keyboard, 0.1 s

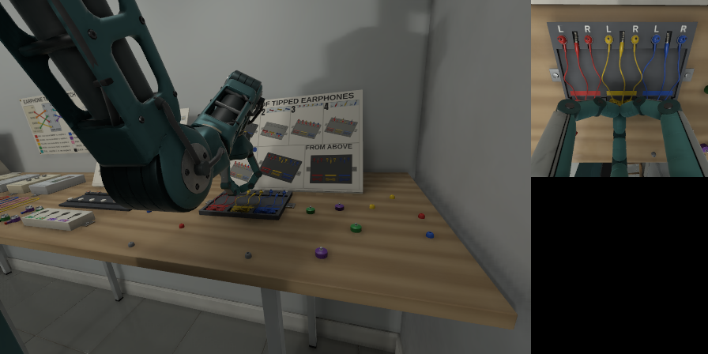R -87 206 551, 1 100 4, 67 2 -75, 3, tips 0 -9 136, 8 5 137, -8 5 137. Base. Camera 255, -3 30 95, 100 10 0

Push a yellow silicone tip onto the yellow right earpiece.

> d4 f5 w17 i2 l1 x3 thumb 0 3 0 index -2 -1 0 middle 3 -2 -1
